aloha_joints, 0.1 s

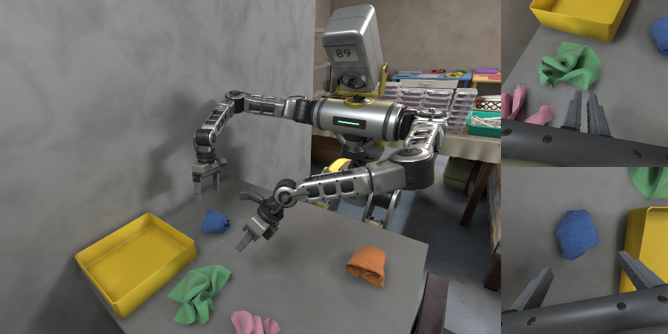R joints 112 59 -122 90 99 -66 -79, 512 -346 147, 20 6 -98, 94 28 20, 100. L joints 89 8 -103 66 82 -40 -13, 611 -70 126, 45 -43 -78, -89 -31 -34, 10. Torso joints 383. Base. Camera 943 330 637, -63 -63 -45, -68 73 -8
[1.561, 0.145, -1.804, 1.148, 1.437, -0.700, -0.223, 0.09, 1.951, 1.026, -2.122, 1.569, 1.729, -1.150, -1.382, 0.91, 0.383, 0.000, 0.000, 0.000]

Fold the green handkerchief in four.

[1.569, 0.146, -1.805, 1.151, 1.444, -0.703, -0.224, 0.09, 1.963, 1.028, -2.112, 1.569, 1.735, -1.173, -1.384, 0.91, 0.374, 0.000, 0.000, 0.000]
